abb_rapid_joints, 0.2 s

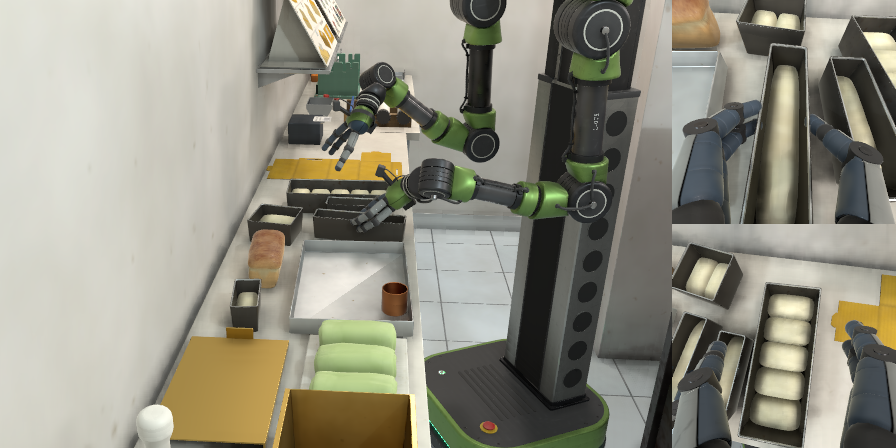R joints 11 -11 139 41 -93 92, 473 -224 140, 56 -10 -82, -17 -98 0, 126, tips 0 -75 146, 12 74 147, -12 74 147. L joints -15 -12 117 54 -75 54, 483 -10 51, 66 -40 -63, -52 -85 0, 46, tips 0 31 145, 12 -32 147, -12 -31 147. Torso joints 594. Base. Camera 1093 1422 726, -32 -85 -41, -94 35 1
T_ROB_R: MoveAbsJ [11.2,-10.8,139.2,40.8,-93.3,91.6], vmax, fine, tool0;
T_ROB_R: g_MoveTo 126.1;
T_ROB_R: Set_thumb [0.0,-74.9,145.6];
T_ROB_R: Set_index [11.5,73.7,146.7];
T_ROB_R: Set_middle [-11.5,73.7,146.7];
T_ROB_L: MoveAbsJ [-15.5,-11.8,116.6,54.0,-74.8,54.2], vmax, fine, tool0;
T_ROB_L: g_MoveTo 45.7;
T_ROB_L: Set_thumb [0.0,31.3,144.7];
T_ROB_L: Set_index [11.5,-32.0,146.6];
T_ROB_L: Set_middle [-11.5,-31.1,146.6];
Set_torso [594.4];
Set_base [0.0,0.0,0.0];

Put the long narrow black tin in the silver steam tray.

T_ROB_R: Set_index [11.5,73.6,146.8];
T_ROB_R: Set_middle [-11.5,73.6,146.8];
T_ROB_L: MoveAbsJ [-15.2,-11.6,118.6,53.7,-76.4,55.9], vmax, fine, tool0;
T_ROB_L: g_MoveTo 30.9;
T_ROB_L: Set_thumb [0.0,5.3,136.3];
T_ROB_L: Set_index [11.5,-10.9,141.1];
T_ROB_L: Set_middle [-11.5,-9.2,140.6];
